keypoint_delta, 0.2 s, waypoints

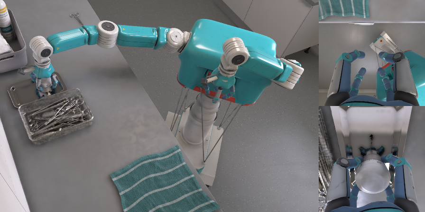R -362 1101 888, -9 99 -5, 24 7 97, 56, tips 0 -34 123, 36 0 123, 0 36 123, -34 0 123. L 327 855 710, 0 100 0, -96 0 27, 46, tips 0 30 123, 30 0 123, 0 -30 123, -30 0 123. Camera 2030, 11 80 59, 99 -13 0

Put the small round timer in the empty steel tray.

R500500500504500513497498487t500499500i499500500m500499500r501500500 L500500500496500501505500499t500500500i500500500m500500500r500500500
